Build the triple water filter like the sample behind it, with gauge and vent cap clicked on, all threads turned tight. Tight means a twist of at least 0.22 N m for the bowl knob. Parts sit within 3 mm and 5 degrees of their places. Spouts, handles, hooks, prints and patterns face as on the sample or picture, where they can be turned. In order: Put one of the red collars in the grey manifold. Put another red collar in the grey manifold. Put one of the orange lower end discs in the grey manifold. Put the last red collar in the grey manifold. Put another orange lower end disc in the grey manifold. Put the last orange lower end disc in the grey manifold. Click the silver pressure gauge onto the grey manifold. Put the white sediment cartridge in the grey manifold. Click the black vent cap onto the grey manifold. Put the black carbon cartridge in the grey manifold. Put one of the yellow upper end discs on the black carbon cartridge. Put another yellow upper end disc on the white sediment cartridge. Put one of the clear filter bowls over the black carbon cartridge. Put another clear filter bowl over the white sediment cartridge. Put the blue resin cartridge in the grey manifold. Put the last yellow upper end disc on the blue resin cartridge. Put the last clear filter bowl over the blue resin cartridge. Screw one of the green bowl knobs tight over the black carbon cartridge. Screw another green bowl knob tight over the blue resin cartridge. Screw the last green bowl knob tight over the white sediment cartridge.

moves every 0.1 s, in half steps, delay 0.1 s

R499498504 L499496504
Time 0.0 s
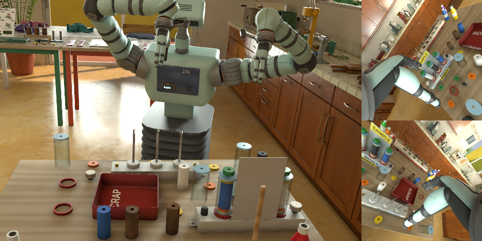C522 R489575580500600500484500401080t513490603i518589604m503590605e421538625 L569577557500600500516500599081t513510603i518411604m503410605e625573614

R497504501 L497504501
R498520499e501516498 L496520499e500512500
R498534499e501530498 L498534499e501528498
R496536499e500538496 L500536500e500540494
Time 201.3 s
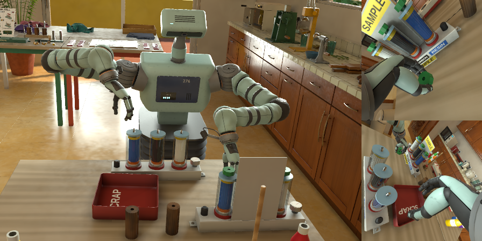C522 R456614546500600500569500428049t513509605i520571605m505570605e384587608 L549656534500600500464500593027t513481604i520441605m505442605e602617600

R477508476499520502500t500503500i500497500m500497500 L437422532
R490516492499512502500t500496500i500501500m500501501 L432428534
R498510499498506499500 L427436537
L424440538
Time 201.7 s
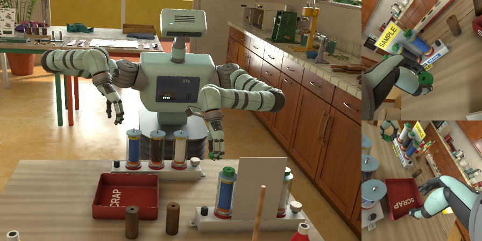C522 R452617542500600500561500421047t513510604i520569605m505569606e383588608 L534640541500600500464500593027t513481604i520441605m505442605e593606594

L421442539
L419446540
L419452540
L418456542
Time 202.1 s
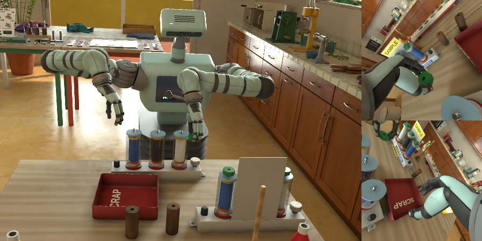C522 R452617542501600500561500421048t513509604i520570605m505569606e383588608 L515629549501600500464500593027t513481604i520441605m505442605e579592590

L416462543
L414468542
L416480541e420478502
L424492538
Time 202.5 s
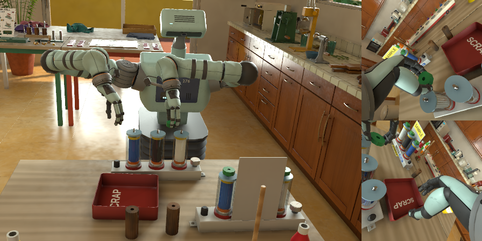C522 R452617542501600500561500421048t513509604i520570605m505569606e383588608 L496623558501600500464500593027t513481604i520441605m505442605e561582590

L452512525
R503496503 L482524513
L498516506
hold
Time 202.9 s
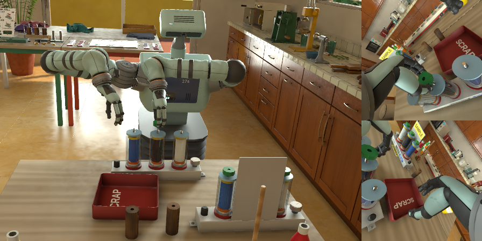C522 R452617542501600500561500421048t513509604i520570605m505569606e384588608 L489627561500600500464500593027t513481604i520441605m505442605e555582590

hold
L501498503
hold
hold
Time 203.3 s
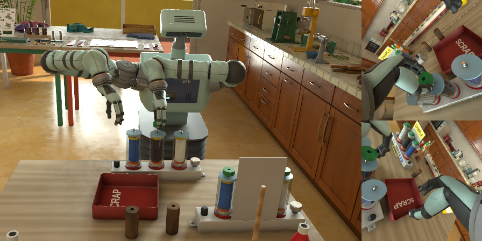C522 R452617542501600500561500421048t513509604i520570605m505569606e383588608 L489627561500600500464500593027t513481604i520441605m505442605e555583590

hold
L503498503
L503502503
L503504503
L501506503
L501506503
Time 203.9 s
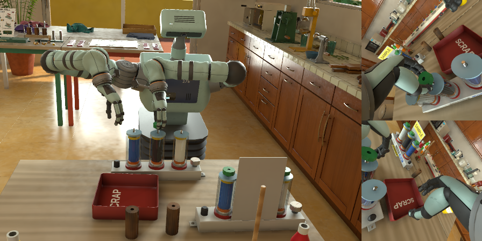C522 R452617542501600500561500421048t513509604i520570605m505569606e383588608 L489628561500600500464500593027t513481604i520441605m505442605e555583590

L503506503
L503506503
L501506503
L501506503
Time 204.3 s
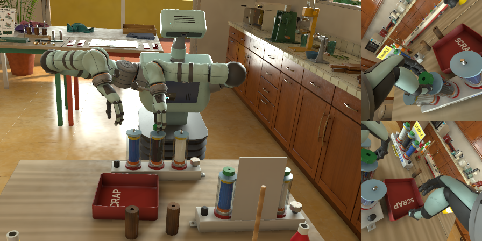C522 R452617542501600500561500421048t513509604i520570605m505569606e383588608 L489630561500600500464500593027t513481604i520441605m505442605e555585590

L501506503
L501504503
L501504503
hold
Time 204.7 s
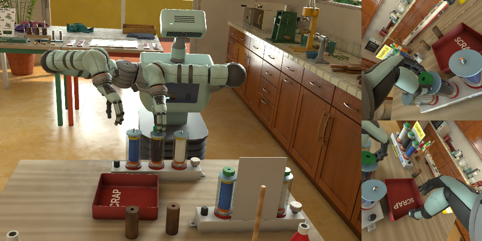C522 R452617542501600500561499421048t513509604i520570605m505569606e383588608 L489631561500600500464500593027t513481604i520442605m505442605e555585589

L501496503
hold
L501498503
hold
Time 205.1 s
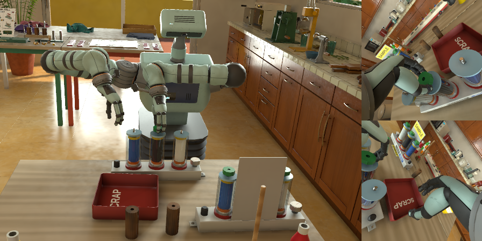C522 R452617542501600500561500421048t513509604i520570605m505569606e384588608 L489631561500600500464500593027t513481604i520442605m505442605e555585589

hold
hold
L501498503500546500500t503472490i498515495m500513495
L501498503500592500500t503476493i499513497m500511496
L501498503499606502500t501492499i500504499m500504499
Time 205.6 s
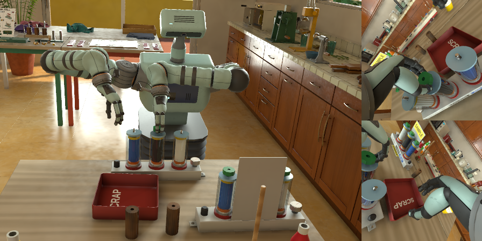C522 R452617542501600500561500421048t513509604i520570605m505569606e384588608 L489631561501600500498500600027t512481604i520442605m505442605e563595587

L501498503499598502500t500501500i500499500m500499500e552616498
L501498503500560500500t500502500
L500498500498522499500t500502500i500498500m500498500
L494498493t500502500i500498500m500498500
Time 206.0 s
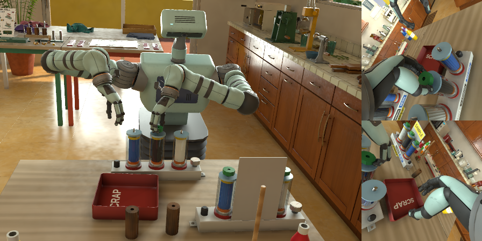C522 R452617542501600500561499421048t513509604i520570605m505569606e383588608 L489631561501600500544500590032t513484605i520440605m505440605e570610587

L492498482t500505500i500495500m500494500
L505500470t501506499i500493500m500492500
L516500463i500494500
L507498458t499496500
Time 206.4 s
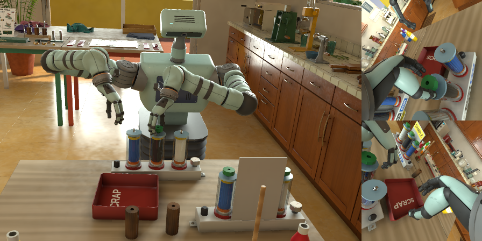C522 R452617542501600500561499421048t513509604i520570605m505569606e383588608 L489631555501600500544500590052t513498604i520433605m505433605e569612587

L489498460t499492500
L468498477t502491500
L458496497t504491500
L463496520t506493500
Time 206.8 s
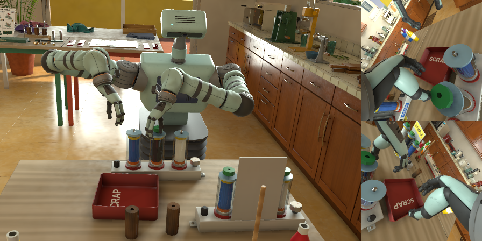C522 R452617542500600500561500421048t513509604i520570605m505569606e383588608 L484632549501600500544500590044t508488604i520432605m505432605e563611587

L473496537t507498501
L494498545t507502501
L515498544t505506501
L536498529t501508501e530512500
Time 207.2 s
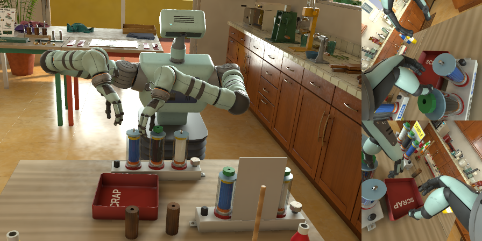C522 R452617542501600500561499421048t513509604i520570605m505569606e383588608 L481631557501600499544500590038t518482604i520432605m505432605e563610587

L546500509t498509501
L541500488502500501500t494508500
L531498469t492504500
L511498459t491498500
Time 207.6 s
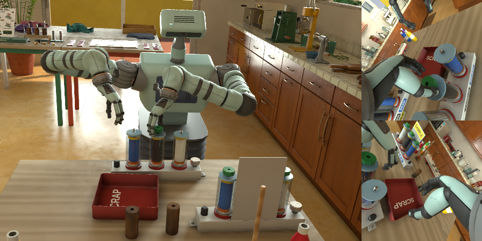C522 R452617542501600500561499421048t513509604i520570605m505569606e384588608 L489632556500600500544500590056t519500604i520432605m505432605e569613587

L489498460t491491500
L469498475t496488500
L457498495t500488500
L461496518t504490500
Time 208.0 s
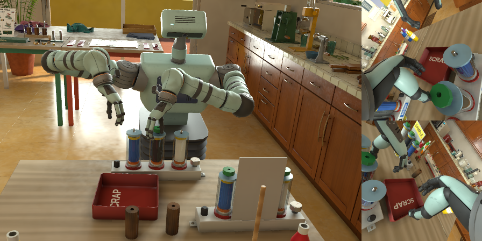C522 R453617542500600500561500421048t513509604i520570605m505569606e383588608 L484632549500600501544499590046t505490604i520432605m505432605e563612587

L473496537t507494500
L493496547t508500501
L515498544t507506501
L536500530t504510502
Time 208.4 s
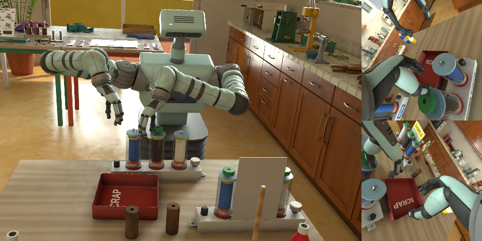C522 R452617542501600500561499421048t513509604i520570605m505569606e383588608 L481632557500600500544500590035t516479603i520432605m505432605e563611587

L547500511t499512501
L544498486t495512501
L534498466t492509500e514518503
L512500456t491501500
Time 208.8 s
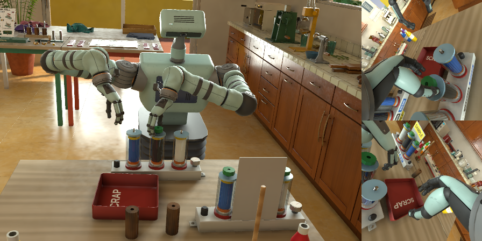C522 R452617543501600500561499421048t513509604i520570605m505569606e384588608 L489632556500600500544500590056t520500604i520432605m505432605e569613587

L489500460t490493500
L467498475t494490500
L457498495t499489500
L461496519t504490501
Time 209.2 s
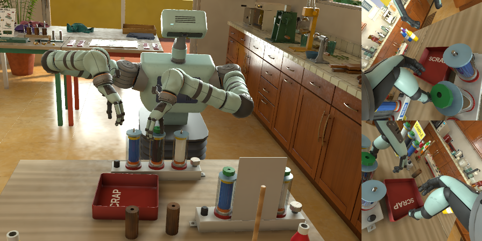C522 R452617542500600500561500421048t513509604i520570605m505569606e383588608 L484632549500600501544499590048t504493603i520432605m505432605e563613587

L471496538t508493501
L493498547t509500501
L517498545t508505501
L536498530t504510501
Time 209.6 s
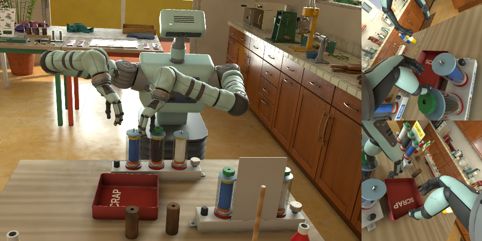C522 R452617542501600500561499421048t513509604i520570605m505569606e383588608 L481632557500600500544500590036t516480604i520432605m505432605e562612587

L544498512t499511501
L533498502t495510500
Lt491507500
Lt490503499
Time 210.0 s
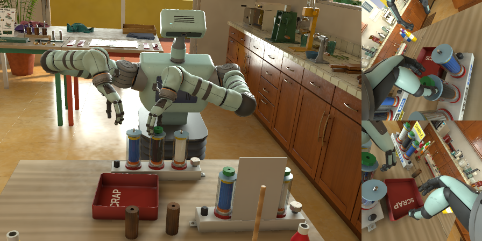C522 R452617542500600500561500421048t513509604i520570605m505569606e384588608 L487632559500600500544500590050t518494605i520432605m505432605e568612587

Lt491500499
Lt492497499
Lt494495500
L504496501t496494500
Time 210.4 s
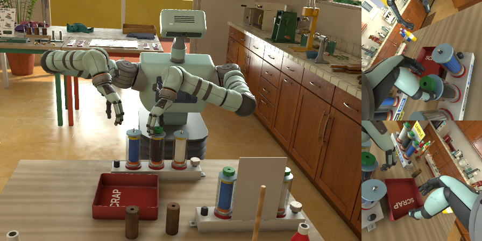C522 R452617542501600500561499421048t513509604i520570605m505569606e383588608 L487632558500600500544500590052t510496604i520432605m505432605e568612587

L510496491t498493500
L518496475t500493500
L511496466t501492500
L495498462t502491500
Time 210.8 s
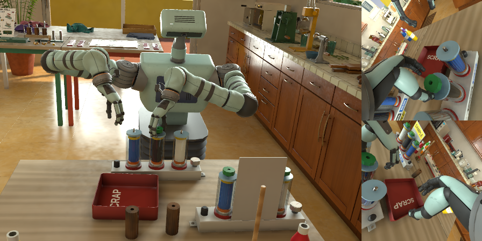C522 R452617542500600500561500421048t513509604i520570605m505569606e383588608 L489632554500600500544500590050t508494604i520432605m505432605e569613587

L476498472t503491501
L462496488t505493501
L462496509t505497501
L472496530t504501500e474504501
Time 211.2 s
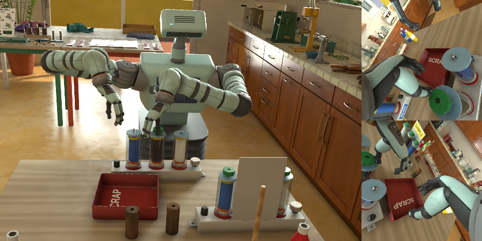C522 R452617542501600500561500421048t513509604i520570605m505569606e383588608 L482632550500600501544499590040t511484605i520432605m505432605e562612587

L489498541t502505500
L510498542t500505500
L531498537t499508500
L549498529t497507500i500502500m500502500
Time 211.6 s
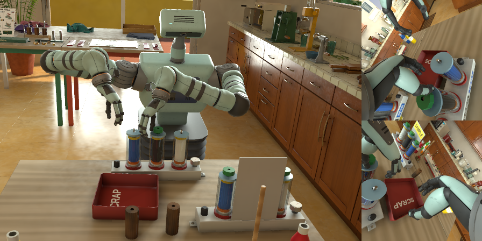C522 R452617542501600500561499421048t513509604i520570605m505569606e383588608 L482632558500600500544500590041t517485605i520432605m505432605e564612587

L546498519t495506500
L527498512t493503500
L510496508500488500500t496500500
L502496505501466498500t499498500
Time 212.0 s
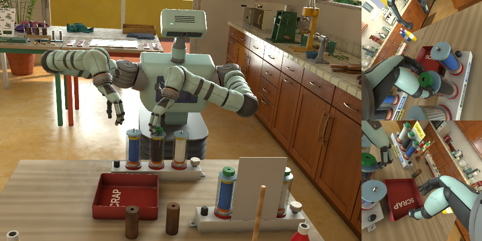C522 R453617542500600500561500421048t513509604i520570605m505569606e383588608 L489632561500600500540500592045t512490605i520434605m505433605e569611587

L500496504501454498500t501497500
L501496503500452500500t501499500
L503496503500452500500t501495500i500505500m500505500e470458500
L503496503500452500500
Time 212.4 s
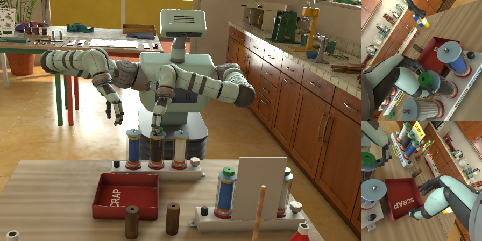C522 R452617542501600500561500421048t513509604i520570605m505569606e383588608 L489632561500600500505500600041t512488605i520435605m505434605e564601587

L502496501498452499500t500495500i500505500m500505500
L501496503498452499500t500495500i500505500m500505500
L500496504499490502500t500499500
L500496504502550501500t501495499i500503499m500502499e538570491
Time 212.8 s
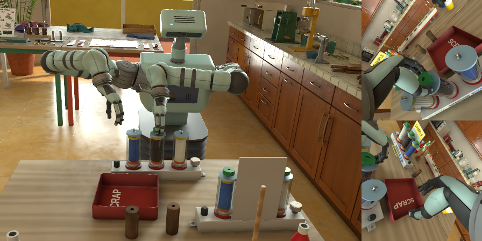C522 R452617542501600500561499421048t513509604i520570605m505569606e383588608 L488632561500600500480500598031t513483605i520440606m505440606e559592588

L503498503502588501500t501489498i499505499m500505498
L504498501499598502500t501482495i499508497m500509496
L504498501497598501500t501482495i499509498
L502496501500598500500t500481495i499511498m500510497
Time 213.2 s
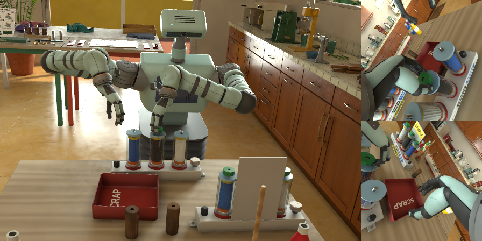C522 R452617542501600500561500421048t513509604i520570605m505569606e383588608 L488632561500600500548499588027t514481604i520441605m505441605e569614587

L502496501500598500500e512568513
L502496501499598502500t499481495
L504496501499598502500t499481495i499509498
L502496501499598502500t499484496i499507498m500507498e470518501
